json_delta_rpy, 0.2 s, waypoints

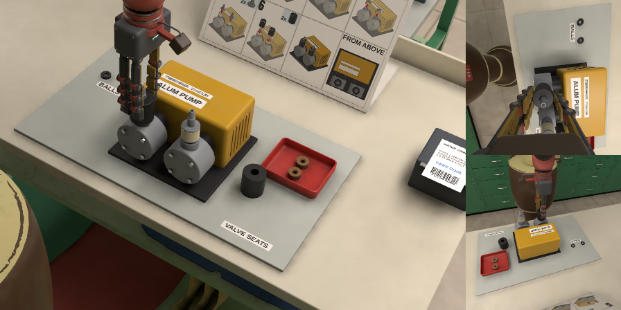R 483 -52 959, -1 0 -100, 100 -1 -1, 42. Camera -322 -680 1880, 61 33 -72, 55 -83 9

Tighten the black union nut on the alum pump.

{"arm": {"position": {"x": -0.5, "y": -0.3, "z": -0.3}, "rotation": {"roll": -0.2, "pitch": -0.2, "yaw": -28.6}, "grip": 0.25}}
